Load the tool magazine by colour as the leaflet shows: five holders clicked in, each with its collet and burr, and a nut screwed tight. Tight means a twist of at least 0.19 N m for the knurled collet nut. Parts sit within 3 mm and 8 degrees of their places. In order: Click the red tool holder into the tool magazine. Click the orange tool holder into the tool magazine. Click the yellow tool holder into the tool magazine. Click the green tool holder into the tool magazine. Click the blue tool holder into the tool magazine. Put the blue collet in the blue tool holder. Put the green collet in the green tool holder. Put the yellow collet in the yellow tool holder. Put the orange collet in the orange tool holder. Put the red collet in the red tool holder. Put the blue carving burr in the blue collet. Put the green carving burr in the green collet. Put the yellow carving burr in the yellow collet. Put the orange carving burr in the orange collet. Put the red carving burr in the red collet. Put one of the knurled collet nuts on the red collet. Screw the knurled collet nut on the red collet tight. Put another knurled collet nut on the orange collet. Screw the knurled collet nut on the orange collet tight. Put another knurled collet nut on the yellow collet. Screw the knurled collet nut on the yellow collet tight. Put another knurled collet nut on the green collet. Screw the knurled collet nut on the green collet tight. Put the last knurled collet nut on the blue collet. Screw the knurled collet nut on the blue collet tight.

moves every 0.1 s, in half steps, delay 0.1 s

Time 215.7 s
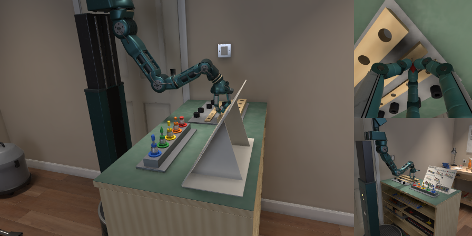C519 R551599559500600501400500508007t500488652i510506652m489506652e475563581

R495454497
R486452491
R465454477500506500500
R440456463500510500500
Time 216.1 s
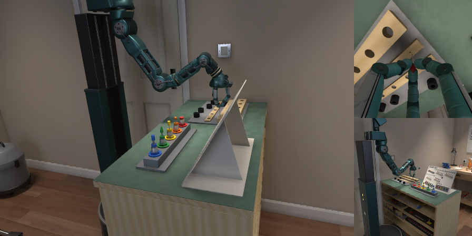C519 R549590557501600500400501509007t500489652i510506652m489506652e476562580

R422462454499510502500t500509495i489493493m511493493
R414468448499510502500t500511494i487492492m513492492
R410474447501510503500t500512494i485491491m514491491
R408478446502510501500i485490490m515491490
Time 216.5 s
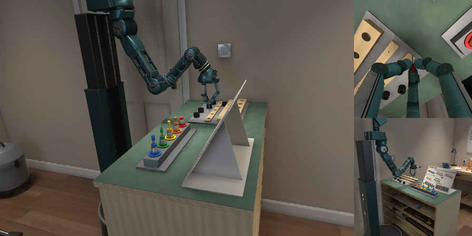C519 R532582547501600500401501517006t500489652i510506652m489506652e470564577

R409478444500510500500i485490490
R411476445499512502500t500512493
R412480448501512503500
R416484449501510503500
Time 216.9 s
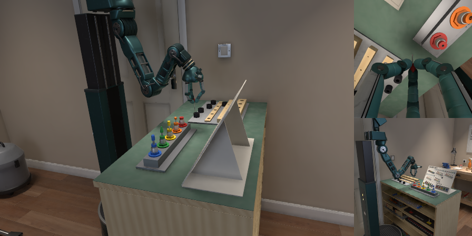C519 R513577536501600500403501525006t500489652i509505652m489506652e462566572

R430494456499508502500
R447502466499506502500
R470504484t500510495i488492492m512492493
Rt500508496i490493494m510494494
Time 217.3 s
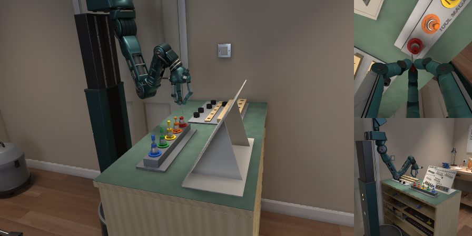C519 R500576528501600500405501530006t500489652i509505652m489506652e455567568

R500500500i490493494
Ri490493494
R502500501497500501500i490493494
R502502501488500501500
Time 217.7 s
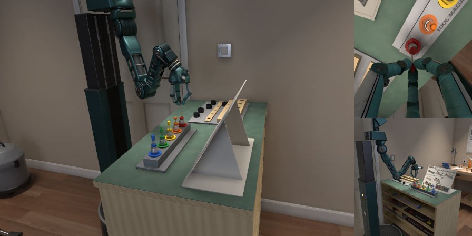C519 R499576528500600500405500530007t500489652i509505652m489506652e455567568

R502502501481500502500
R502500501485500499500
R501500503494500499500i490493494m510493494
Ri490493494m510493494
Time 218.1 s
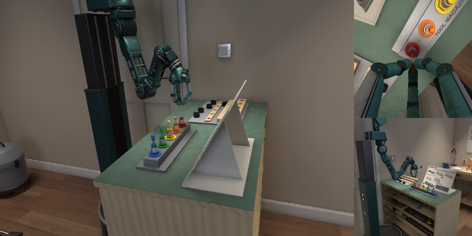C519 R500576528500599490405503530007t500489652i509505652m489506652e454569571

R501500498i490493494m510493494
R501500498502500501500i490493494m510493494
R501500498514500504500i490493494m510493494
R501500498523500508500i490493494m510493494
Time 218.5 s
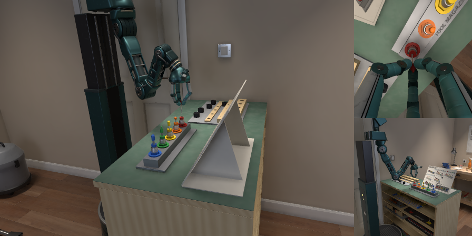C519 R500576528499600491405502530007t500489652i510505652m489506652e454569571

R499500497517500506500i490493494m510493494
Ri490492494m510493494
Ri490492494m510493494
Ri490492494m510493494
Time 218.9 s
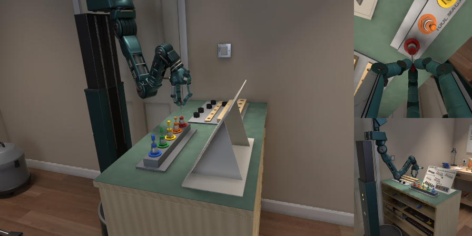C519 R500576527496600501405496530007t500489652i510506652m489506652e457566567

Ri490492493m510493494
Ri490492493m510493494
R501504498i490492493m510493494
R500512500i490492494m510493494
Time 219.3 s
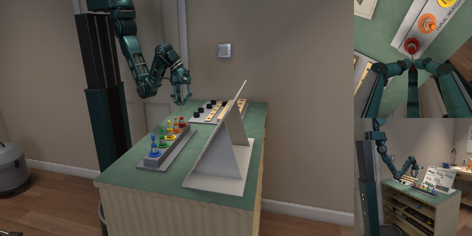C519 R500576528496600501405496530007t500489652i509505652m489506652e457566567

R499518502i490492494m510493494
R501518503i490492494m510493494
R499516502i490492494m510493494
R500514500i490492494m510493494
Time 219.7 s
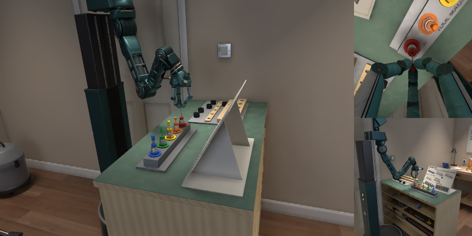C519 R500580528496600501405496530007t500489652i510506652m489506652e455568568

R501516498i490492494m510493494
R500520500i490492493m510493494
R500522500i490492493m510493494
R499524502i490492494m510493494
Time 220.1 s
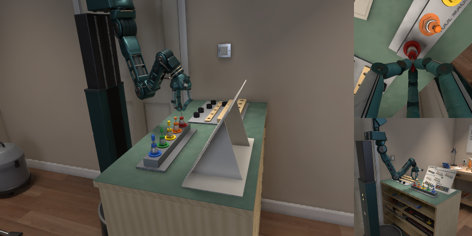C519 R500584528496600501405496530007t500489652i510506652m489506652e454569570

R500522500i490492494m510493494
R500518500i490492494m510493494
R500514500i490492494m510493494
Ri490492494m510493494
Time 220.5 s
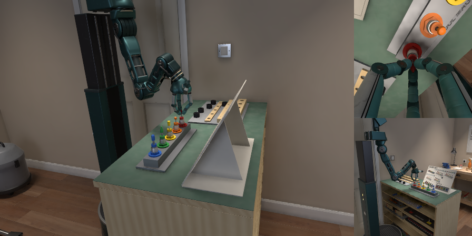C519 R500588528496600501405496530007t500489652i510506652m489506652e452570572

Rt500509496i489491493m511492494
Rt500510495i488490492m512492492
R500502500499500502500t500512494i486490491m514491491
Ri486489490m515490491
Ri486489490m514490491
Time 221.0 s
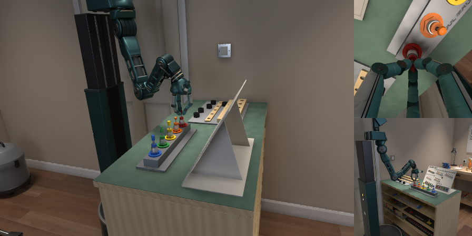C519 R499588528496600501405496530006t500489652i509505652m489506652e452570573

Rt500506497i493494496m507495496
R500500500t500499500i500500501m501500500
R500498500i501501500m499500500
R502496501t500499500i501501500m499501500
R502482501t500498499i502501499m498501499
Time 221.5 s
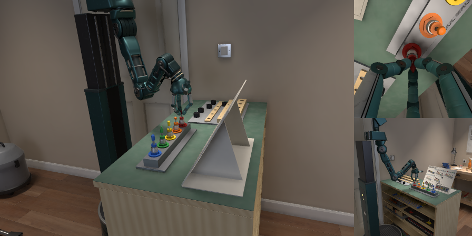C519 R499588528495600501405495530009t500487652i511506653m488507652e452570573

R500460500t500497499i502501499m498501499
R505450509501498498500t500491500i508505500m493504500
R516454523501492498500t500487501i512507501m488507501
R532468546501486498500t500484501i515509501m485509501
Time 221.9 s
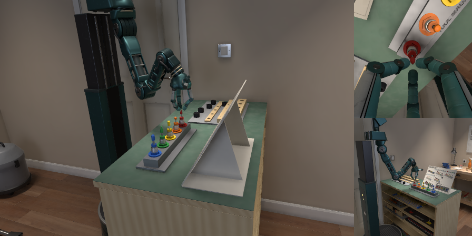C519 R500581528496600501404496529017t500483652i514508652m485508652e455568570

R546482570501480498500m489506500
R556496588501474498500i507504500
R562506593501472498500t500498500m498501500
R562512593501474498500t500499500
